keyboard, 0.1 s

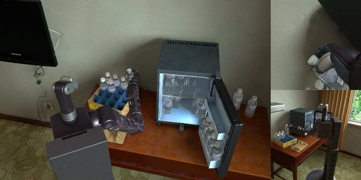R -80 1158 1515, -57 3 82, 82 -9 57, 24, tips 12 20 104, 20 58 105, 4 55 105, -9 36 47, -18 35 42. Base. Camera 1425, -2 66 75, 100 3 0

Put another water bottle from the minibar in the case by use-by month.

> w2 x15
